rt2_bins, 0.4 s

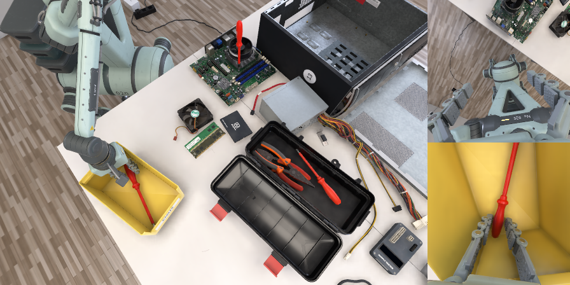R 289 -573 31, 4 1 -100, -82 -57 -3, 30. L 372 23 327, 0 0 -100, 0 -100 0, 116. Camera 610 -748 764, -8 37 -92, 99 9 -5

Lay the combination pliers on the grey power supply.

0 130 125 181 123 122 127 188 128 128 128 128 128 128 0
